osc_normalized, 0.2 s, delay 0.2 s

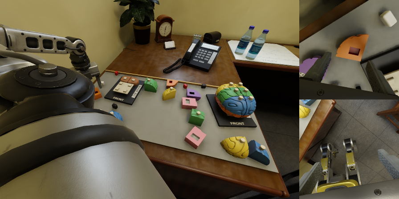R 299 -165 1103, 0 0 -100, 0 -100 0, 110. L 137 624 827, 0 0 -100, 100 -5 0, 69. Base. Head 54 45. Camera 87 66 1230, 41 58 -71, 81 -58 0

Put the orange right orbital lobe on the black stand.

[0.000, 0.000, 0.000, 0.000, 0.000, 0.000, -1.00, -0.001, 0.002, -0.083, 0.000, 0.000, 0.000, -0.26, 0.000, 0.000, 0.000, 0.000, 0.000]
